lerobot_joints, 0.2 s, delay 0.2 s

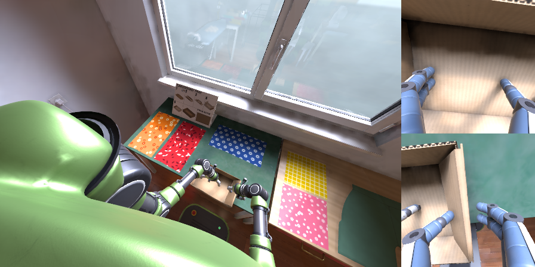R joints -10 -14 90 42 -72 90, 351 -101 46, 0 1 -100, -3 -100 -1, 40, tips 0 -34 144, 12 23 147, -12 23 146. L joints -13 -9 81 42 -69 87, 363 88 17, 0 1 -100, -2 -100 -1, 119, tips 0 68 145, 12 -67 146, -12 -68 146. Torso joints 775. Base. Camera 93 31 1010, 50 25 -82, 45 -89 0
{"right_j1.pos": -10.3, "right_j2.pos": -13.6, "right_j3.pos": 90.4, "right_j4.pos": 41.7, "right_j5.pos": -72.2, "right_j6.pos": 90.3, "right_grip.pos": 32, "right_thumb_x.pos": 0.0, "right_thumb_y.pos": -34.2, "right_thumb_z.pos": 144.2, "right_index_x.pos": 11.5, "right_index_y.pos": 23.1, "right_index_z.pos": 146.8, "right_middle_x.pos": -11.5, "right_middle_y.pos": 22.7, "right_middle_z.pos": 146.5, "left_j1.pos": -12.6, "left_j2.pos": -9.2, "left_j3.pos": 81.3, "left_j4.pos": 41.9, "left_j5.pos": -68.9, "left_j6.pos": 87.2, "left_grip.pos": 94, "left_thumb_x.pos": 0.0, "left_thumb_y.pos": 68.2, "left_thumb_z.pos": 144.9, "left_index_x.pos": 11.5, "left_index_y.pos": -67.5, "left_index_z.pos": 145.8, "left_middle_x.pos": -11.5, "left_middle_y.pos": -68.0, "left_middle_z.pos": 146.3, "t1.pos": 775.4, "forward.pos": 0.0, "left.pos": 0.0, "turn_left.pos": 0.0}

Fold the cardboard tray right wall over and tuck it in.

{"right_j1.pos": -12.2, "right_j2.pos": -17.3, "right_j3.pos": 92.2, "right_j4.pos": 42.0, "right_j5.pos": -64.1, "right_j6.pos": 85.8, "right_grip.pos": 31, "right_thumb_x.pos": 0.0, "right_thumb_y.pos": -33.3, "right_thumb_z.pos": 144.3, "right_index_x.pos": 11.5, "right_index_y.pos": 23.8, "right_index_z.pos": 146.9, "right_middle_x.pos": -11.5, "right_middle_y.pos": 22.5, "right_middle_z.pos": 146.5, "left_j1.pos": -12.0, "left_j2.pos": -9.1, "left_j3.pos": 79.9, "left_j4.pos": 42.8, "left_j5.pos": -68.5, "left_j6.pos": 85.4, "left_grip.pos": 94, "left_thumb_x.pos": 0.0, "left_thumb_y.pos": 66.9, "left_thumb_z.pos": 145.6, "left_index_x.pos": 11.5, "left_index_y.pos": -67.0, "left_index_z.pos": 146.3, "left_middle_x.pos": -11.5, "left_middle_y.pos": -68.4, "left_middle_z.pos": 146.7, "t1.pos": 774.7, "forward.pos": -0.1, "left.pos": 0.0, "turn_left.pos": 0.0}
